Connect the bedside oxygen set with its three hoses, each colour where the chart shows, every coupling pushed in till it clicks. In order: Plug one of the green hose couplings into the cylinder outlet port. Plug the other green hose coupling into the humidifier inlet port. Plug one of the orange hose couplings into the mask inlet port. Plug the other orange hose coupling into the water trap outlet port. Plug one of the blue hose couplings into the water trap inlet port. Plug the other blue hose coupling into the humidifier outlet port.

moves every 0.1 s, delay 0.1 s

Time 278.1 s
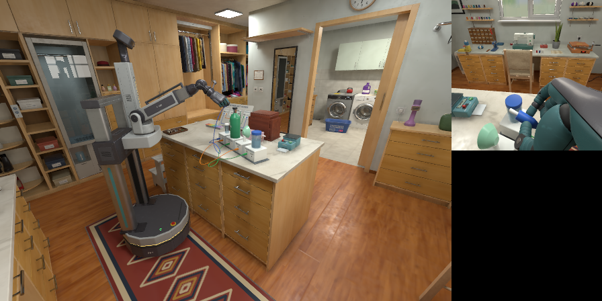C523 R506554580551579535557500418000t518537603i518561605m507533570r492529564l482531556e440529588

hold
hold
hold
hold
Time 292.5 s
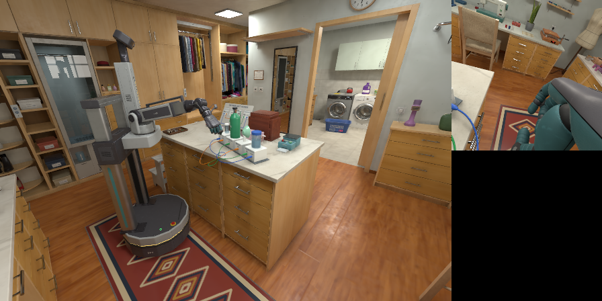C523 R492591530526596513544500410010t517527604i518568605m506536586r491531578l482532570e442551557

hold
hold
hold
hold
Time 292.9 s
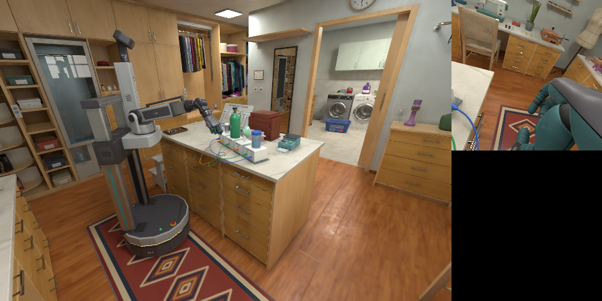C523 R492591530526596513544500410010t517527604i518568605m506536586r491531578l482532570e442551557

hold
hold
hold
hold
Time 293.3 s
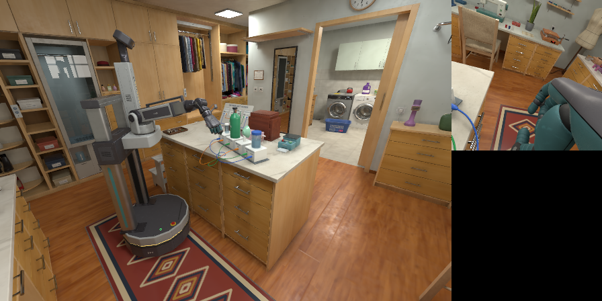C523 R492591530526596513544500410010t517527604i518568605m506536586r491531578l482532570e442551557

done
